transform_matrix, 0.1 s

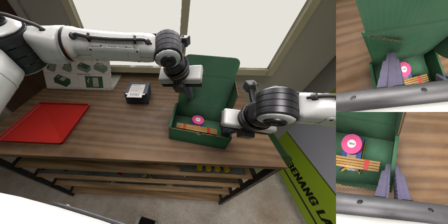R 486 -137 66, 45 1 -89, 3 -100 0, 9. L 570 29 146, 51 -23 -83, -10 -97 21, 0. Base. Camera 149 19 460, 69 17 -71, 24 -97 0
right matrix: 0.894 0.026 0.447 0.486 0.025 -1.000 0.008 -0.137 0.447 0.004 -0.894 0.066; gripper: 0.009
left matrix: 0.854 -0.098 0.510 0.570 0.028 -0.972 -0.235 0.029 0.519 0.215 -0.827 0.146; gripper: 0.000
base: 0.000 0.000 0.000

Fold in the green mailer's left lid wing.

right matrix: 0.894 0.041 0.447 0.485 0.037 -0.999 0.017 -0.136 0.447 0.001 -0.894 0.065; gripper: 0.000
left matrix: 0.858 -0.106 0.503 0.538 0.026 -0.968 -0.249 0.037 0.513 0.226 -0.828 0.148
